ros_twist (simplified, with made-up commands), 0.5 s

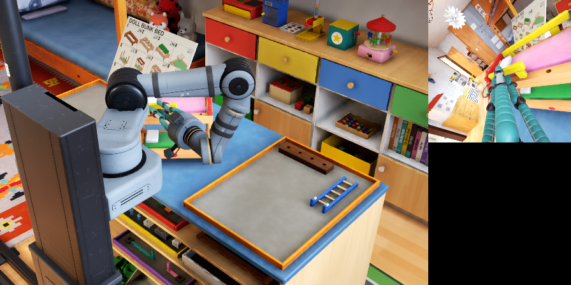R 406 240 228, 19 98 -1, 98 -19 0, 22. Base. Camera -570 -937 1106, 60 57 -55, 69 -72 1

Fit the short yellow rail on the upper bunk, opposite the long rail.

twist: {linear: {x: 0.000, y: 0.000, z: -0.003}, angular: {x: 0.00, y: 0.00, z: 0.00}}
gripper: {position: 0.037}
cmd_vel: {linear: {x: 0.000, y: 0.000}, angular: {z: 0.000}}
